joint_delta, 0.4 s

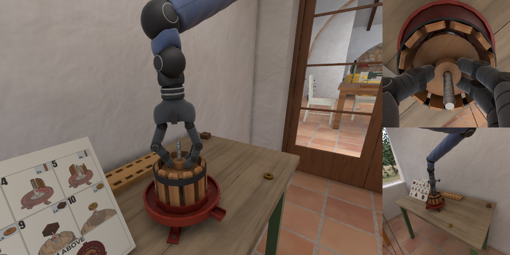R joints 86 50 -115 115 -66 -13 -48, 612 -297 169, -1 0 -100, -94 -35 2, 28, tips 0 -27 176, 15 24 178, -15 25 178. Torso joints 928. Base. Camera 427 132 418, 30 -90 -31, -95 -30 -5

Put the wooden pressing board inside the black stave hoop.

R504503502505495502503505t500497500i500503500m500503500 B500500500
